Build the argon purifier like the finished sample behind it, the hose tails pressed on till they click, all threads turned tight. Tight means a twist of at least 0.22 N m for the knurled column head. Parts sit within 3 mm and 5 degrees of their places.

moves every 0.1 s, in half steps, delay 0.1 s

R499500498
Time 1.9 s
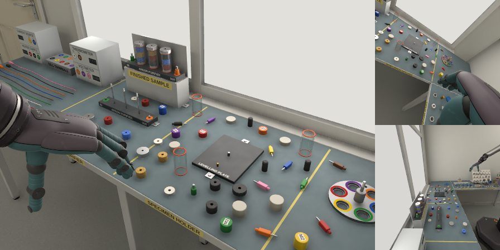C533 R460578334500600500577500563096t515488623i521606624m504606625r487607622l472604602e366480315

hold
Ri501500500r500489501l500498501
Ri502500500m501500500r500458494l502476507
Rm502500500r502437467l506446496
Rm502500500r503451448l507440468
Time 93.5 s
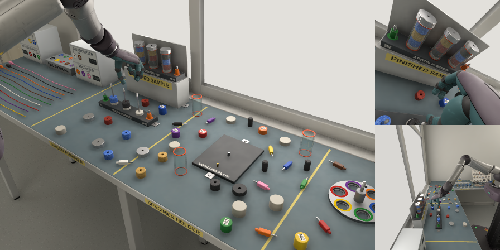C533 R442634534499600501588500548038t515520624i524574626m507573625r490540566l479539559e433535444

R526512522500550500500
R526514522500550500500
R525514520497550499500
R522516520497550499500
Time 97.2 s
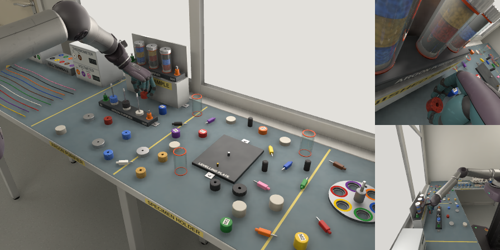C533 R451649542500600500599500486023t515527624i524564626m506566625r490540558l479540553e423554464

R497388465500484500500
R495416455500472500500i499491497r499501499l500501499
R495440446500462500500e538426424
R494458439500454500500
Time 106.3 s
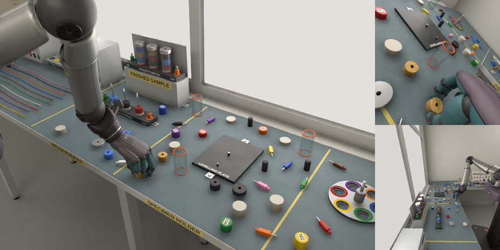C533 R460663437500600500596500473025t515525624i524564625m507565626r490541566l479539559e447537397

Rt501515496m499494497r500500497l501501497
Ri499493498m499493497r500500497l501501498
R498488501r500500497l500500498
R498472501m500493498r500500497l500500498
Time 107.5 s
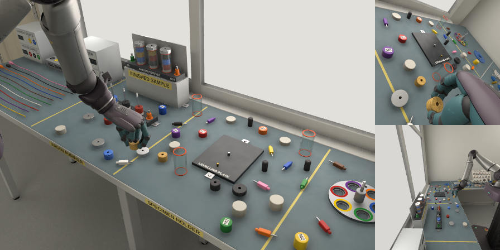C533 R454643452500600500600500492023t515527624i524564625m506566625r490542556l478542551e438520402

R448470632500448500500e489494563
R448470632500450500500e489496563
R448472632502450499500e488498561
R448470632502450499500e488500561
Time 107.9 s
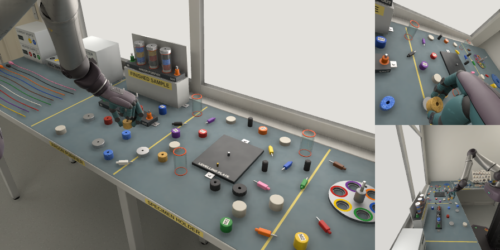C533 R446638473500600499598500520023t515527624i524564625m506566625r490542556l478542551e437519412

R448470632503450501500e488502557
R448470632501450502500e488504557
R448470632501450502500e488508557
R448472632500450500500e487510560
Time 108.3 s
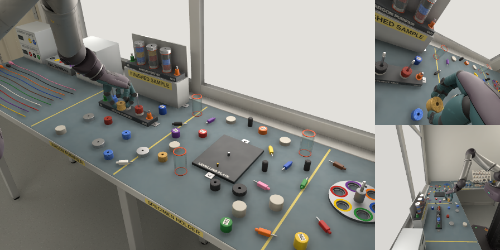C533 R438634494500600500589500546023t515527624i524564625m506566625r490542556l478542551e435519421

R448470632502450499500e487514560
R449470631502450499500e487518560
R449470631502450499500
R449470631503450501500
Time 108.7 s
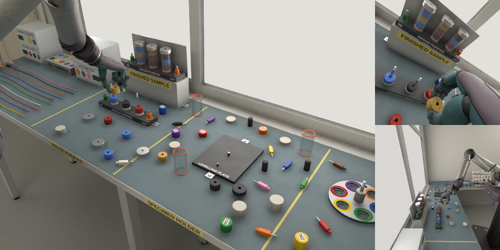C533 R430629515500600499573500568023t515527624i524564625m506566625r490542556l478542551e433521431

R452482623503452501500
R458504606503458501500
R470526578502468499500
R482542546
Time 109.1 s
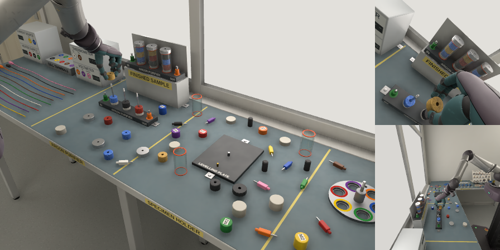C533 R423628535500600500554500584023t515527624i524564625m506566625r490542556l478542551e431527440

R491540521e506540527
Re507528512
hold
hold
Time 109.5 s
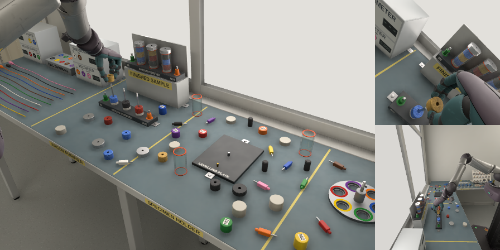C533 R421634539500600500549500587023t515527624i524564625m506566625r490542556l478542551e431532443

hold
hold
hold
hold
R500498496
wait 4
R501502497
R500506496
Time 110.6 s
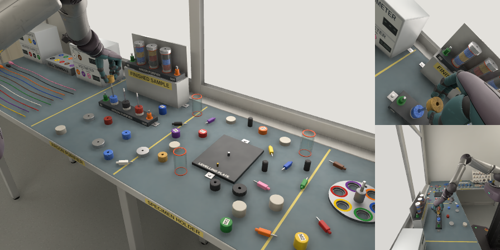C533 R421634539500600500549500587023t515527624i524564625m506566625r490542556l478542551e432532443

R498510497
R498510497
R499512498
R501510497
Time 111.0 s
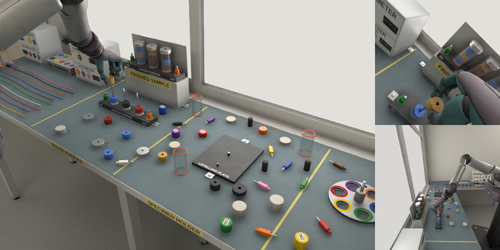C533 R421635539500600500549500587023t515527624i524564625m506566625r490542556l478542551e432533444

R501512497
R501510497
hold
hold
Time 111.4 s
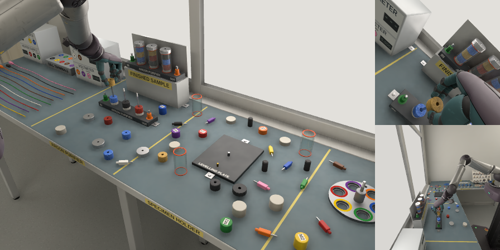C533 R421637539500600500549500587023t515527624i524564625m506566625r490542556l478542551e432534444

R499500498
hold
hold
R500512496
R500526496
